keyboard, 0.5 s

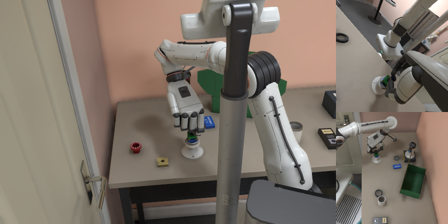R 48 751 983, 0 100 0, 38 0 -92, 11, tips 25 42 154, 25 85 157, 9 64 89, -14 61 79, -31 60 72. Base. Camera 854, -3 56 83, 100 5 0

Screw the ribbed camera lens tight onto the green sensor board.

> d1 s1 q27 z9 thumb -1 -5 1 index -1 9 0 middle 0 -2 15 ring 0 -4 11 little 0 -3 7
